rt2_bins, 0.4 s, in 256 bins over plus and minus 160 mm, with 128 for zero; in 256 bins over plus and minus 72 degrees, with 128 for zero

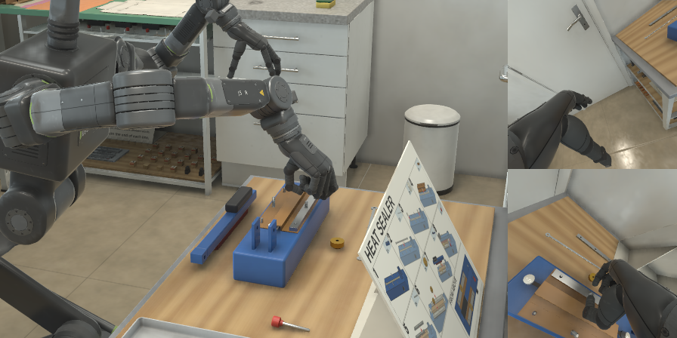R 590 -105 99, -14 2 -99, 98 -16 -14, 10, tips 17 29 107, 18 65 108, 6 43 74, -10 40 66, -21 39 59. L 386 428 195, 0 0 -100, -100 0 0, 96, tips 15 12 123, 21 -106 124, 4 -106 125, -13 -107 122, -28 -104 102. Base. Camera 736 -1506 753, -16 91 -39, 98 17 -1

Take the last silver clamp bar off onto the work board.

0 126 128 110 128 128 128 228 128 128 128 128 128 128 128 128 128 128 128 128 128 128 128 128 128 128 128 128 128 0 128 128 128 128 128 128 128 128 128 128 128 128 128 128 128 128 128 128
